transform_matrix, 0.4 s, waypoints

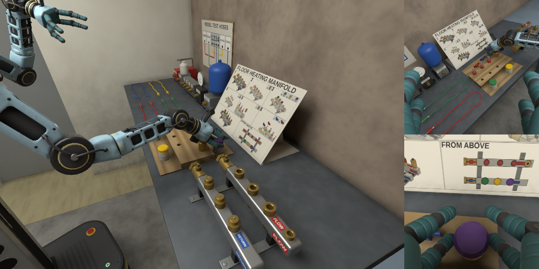R 662 -377 60, 76 -19 -63, -25 -97 -1, 31, tips 19 -25 131, 19 22 130, -19 27 131, -19 -27 131. L 398 155 449, 54 -72 -44, -84 -49 -24, 112, tips 19 66 131, 19 -66 131, -19 -66 131, -19 66 131. Base. Camera 159 -838 514, 56 63 -54, 73 -68 -4
right matrix: 0.604 -0.249 0.757 0.662 -0.162 -0.968 -0.190 -0.377 0.780 -0.008 -0.625 0.060; gripper: 0.031; thumb: 0.019 -0.025 0.131; index: 0.019 0.022 0.130; middle: -0.019 0.027 0.131; ring: -0.019 -0.027 0.131
left matrix: 0.044 -0.838 0.543 0.398 -0.494 -0.491 -0.718 0.155 0.869 -0.237 -0.435 0.449; gripper: 0.112; thumb: 0.019 0.066 0.131; index: 0.019 -0.066 0.131; middle: -0.019 -0.066 0.131; ring: -0.019 0.066 0.131
base: 0.000 0.000 0.000

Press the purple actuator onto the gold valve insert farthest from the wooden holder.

right matrix: 0.605 -0.249 0.757 0.662 -0.162 -0.968 -0.190 -0.378 0.780 -0.008 -0.626 0.094; gripper: 0.027; thumb: 0.019 -0.024 0.131; index: 0.019 0.023 0.131; middle: -0.019 0.023 0.131; ring: -0.019 -0.023 0.131
left matrix: 0.043 -0.838 0.544 0.399 -0.494 -0.491 -0.718 0.155 0.868 -0.238 -0.435 0.449
